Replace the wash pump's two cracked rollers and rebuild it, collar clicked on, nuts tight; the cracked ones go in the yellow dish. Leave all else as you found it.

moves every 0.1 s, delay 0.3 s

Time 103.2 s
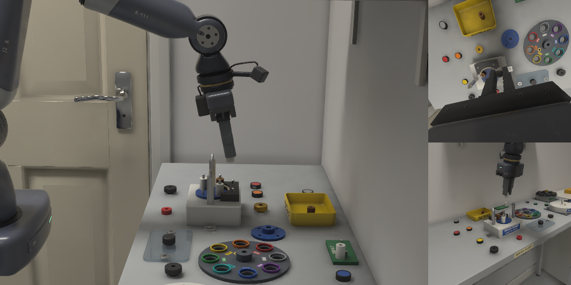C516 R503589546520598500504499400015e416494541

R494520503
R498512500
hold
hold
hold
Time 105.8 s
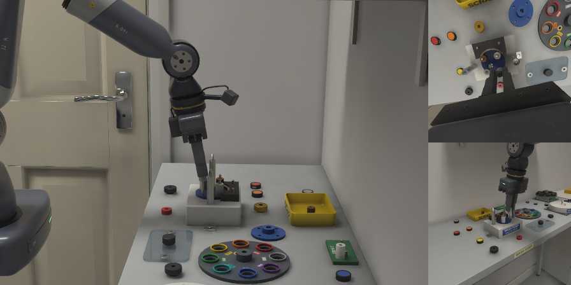C516 R492603553520598501505500400015e415493543

R499506499
R499505500
R500505500
R500505499
R499505499
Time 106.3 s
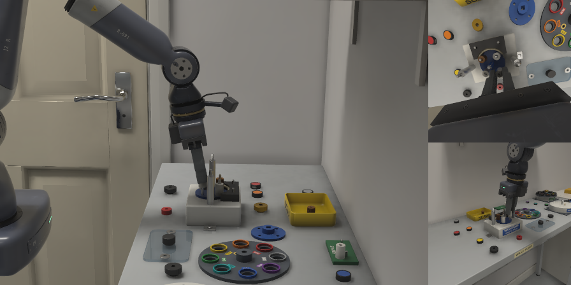C516 R492606553520598501505500400015e416494544

R499505499
R499505500
R500505500
R500504500
R499502499
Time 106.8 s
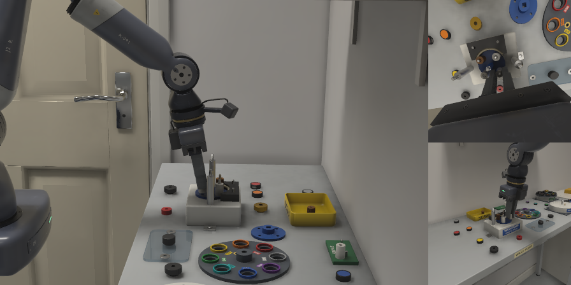C516 R492609553520598501505500400015e419495544

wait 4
R500500499500500500500
hold
hold
R499500500
R499500500500500500510
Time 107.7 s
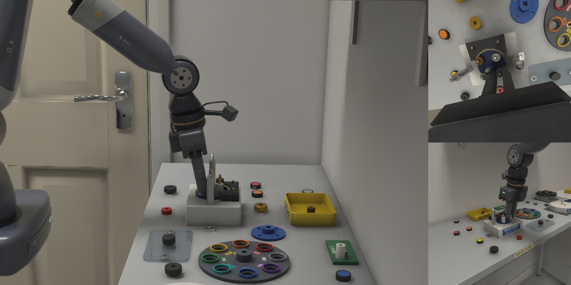C516 R492610553520598501505500400015e419495544

R499500500500500500508
hold
hold
R500496499
R499487499500500501500
R499476499500500503500
